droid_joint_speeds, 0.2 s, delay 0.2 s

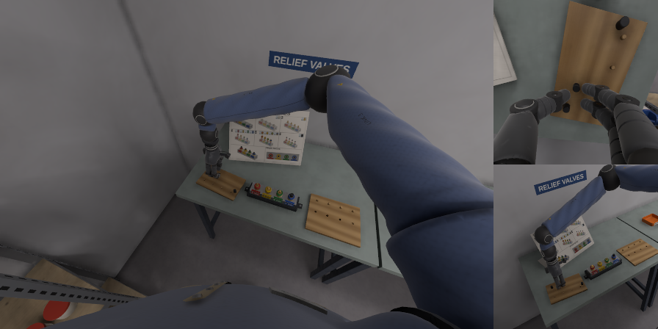R joints 87 -5 -111 80 -69 0 6, 704 236 52, 1 0 -100, -98 19 -1, 18, tips 0 -21 177, 15 20 178, -15 20 178. Torso joints 857. Base. Camera 135 8 818, 63 8 -77, 12 -99 0

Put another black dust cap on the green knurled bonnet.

[-0.02, 0.00, -0.01, -0.02, 0.01, -0.01, -0.02, 0.88, 0.000, 0.000, 0.000, 0.000, 0.000, 0.000, 0.000, 0.000, 0.000, 0.000, 0.000, 0.000, 0.00]
